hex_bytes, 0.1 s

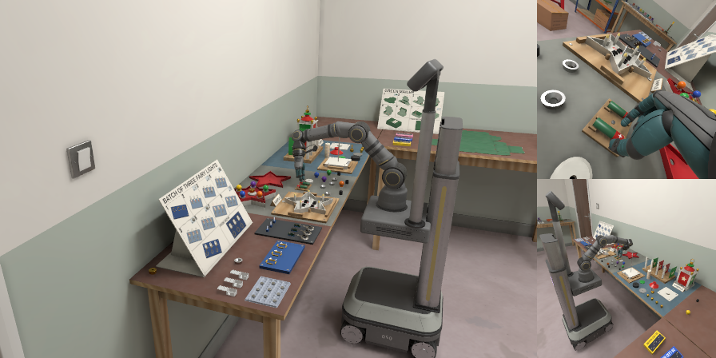R 164 824 2086, 20 98 -7, -36 1 -93, 13, tips 12 21 105, 13 57 105, 5 37 63. Base. Camera 1640, 0 37 93, 100 1 0

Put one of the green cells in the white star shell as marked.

7FB803816800800800D59800800800800800800800800800800800800
